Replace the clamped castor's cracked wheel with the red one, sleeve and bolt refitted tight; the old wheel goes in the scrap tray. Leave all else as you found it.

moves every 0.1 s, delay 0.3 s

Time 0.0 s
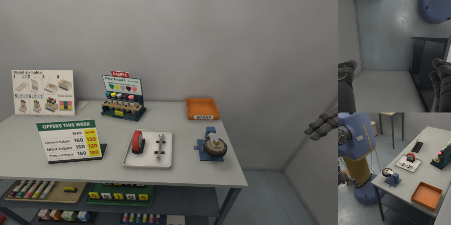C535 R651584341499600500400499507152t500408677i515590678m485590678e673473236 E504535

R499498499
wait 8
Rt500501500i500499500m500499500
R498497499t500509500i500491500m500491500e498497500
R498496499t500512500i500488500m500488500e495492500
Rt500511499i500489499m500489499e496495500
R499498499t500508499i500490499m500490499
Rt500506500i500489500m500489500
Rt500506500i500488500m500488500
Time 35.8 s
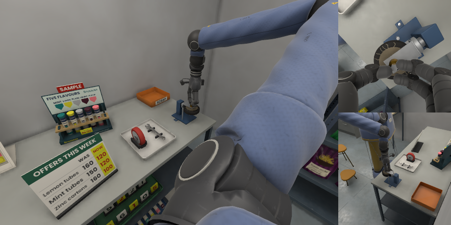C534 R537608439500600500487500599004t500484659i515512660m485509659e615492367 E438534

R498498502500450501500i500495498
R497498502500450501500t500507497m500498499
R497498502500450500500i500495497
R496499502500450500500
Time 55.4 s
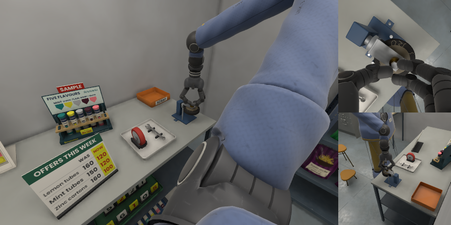C534 R536608436500600500599500486001t500486659i515513661m485505658e599468361 E438534

R502499502500450501500t500505497
R501499501500461500500t500502499i500496498
R500499501500479500500t500499500i500500501
R500499500500492500500t500498500i500502500m500502500
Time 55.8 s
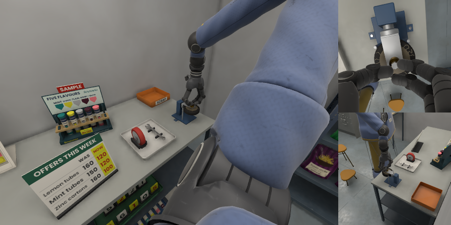C534 R537608437500600500583500556001t500486659i515514661m485505658e593461359 E438534

Rt500497500i500503500m500503500
Rt500496500i500505500m500505500
R500498498t500490500i500509499m500514501
Rt500487501i500512499m500517502
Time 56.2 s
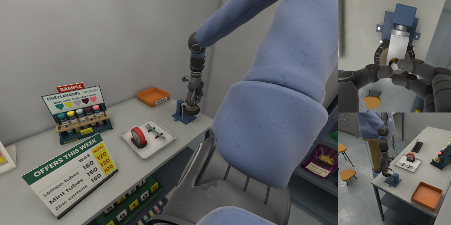C534 R538608437500600500563500578003t500485659i515514662m485506658e589458359 E438534

Rt500490501i500509499m500516502
Rt500495500
R501499499t500499499
hold
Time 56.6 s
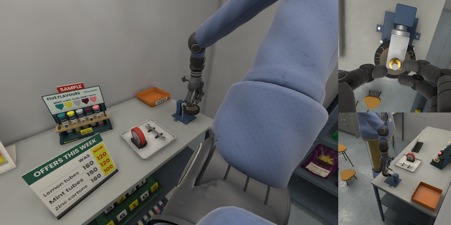C534 R537608437500600500563500578027t500473660i515525661m485520659e589458359 E438534

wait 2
Rt500503500i500499500m500499500
R499499498t500503499i500498499m500499499
R498500499t500504499i500497499m500497499
R497501500t500501500i500499500m500499500
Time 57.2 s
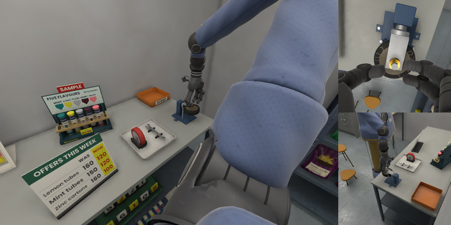C534 R538608437500600500563500578034t500471659i515528661m485527660e589458359 E438534

R497503500t500501500i500498500m500498500
R497505499t500503499i500497499m500497499
R499506499t500499500i500499500m500500501
R500505499m500501501
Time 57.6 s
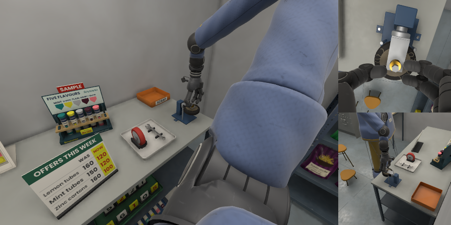C534 R537609437500600500563500578029t500474658i515526660m485525660e589459360 E438534

R500503498t500498501
R500501498m500501500
Ri500501500
Rt500505500i500496500m500495500
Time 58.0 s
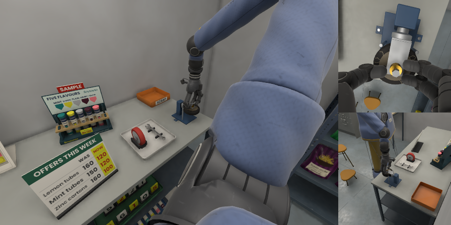C534 R536612438500600500563500578028t500474658i515524660m485524660e589460362 E438534

Ri500495500
Rt500505500m500495500
Rt500503500i500495500m500495500
Rt500502500i500495500m500495500
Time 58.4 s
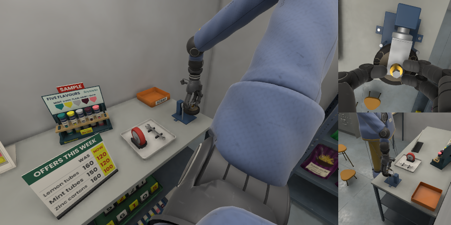C534 R536612438500600500563500578024t500476658i515523660m485523660e589461362 E438534

Rt500503500i500495500m500495500
Rt500498500i500501500m500495500
Rt500500499i500499499m500499499
Rt500503498i500496498m500498498
